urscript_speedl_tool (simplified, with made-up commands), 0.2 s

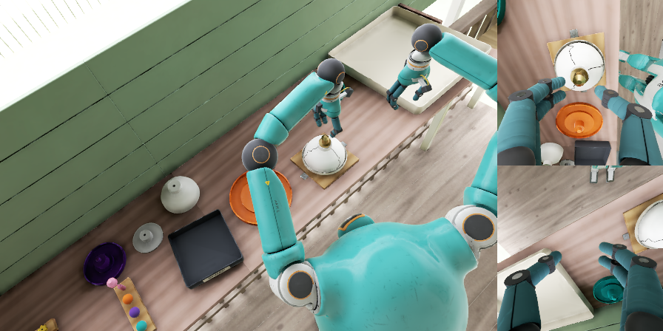R 375 852 757, 0 100 0, -97 0 -25, 56, tips 0 -37 146, 12 36 147, -12 36 147. L 120 869 690, 0 100 0, 44 0 -90, 43, tips 0 31 145, 12 -30 147, -12 -30 147. Base. Camera 2051, -13 83 54, 99 16 0

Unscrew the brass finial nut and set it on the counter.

right: speedl(in_tool([0.000, 0.000, 0.000, 0.00, 0.00, 0.00]), a=5)
right: rq_move(142)
right: set_thumb([0.000, 0.000, 0.000])
right: set_index([0.000, 0.000, 0.000])
right: set_middle([0.000, 0.000, 0.000])
left: speedl(in_tool([-0.013, -0.005, 0.039, 0.00, 0.00, 1.92]), a=5)
left: rq_move(167)
left: set_thumb([0.000, 0.000, 0.000])
left: set_index([0.000, 0.000, 0.000])
left: set_middle([0.000, 0.000, 0.000])
set_base([0.000, 0.000, 0.00])
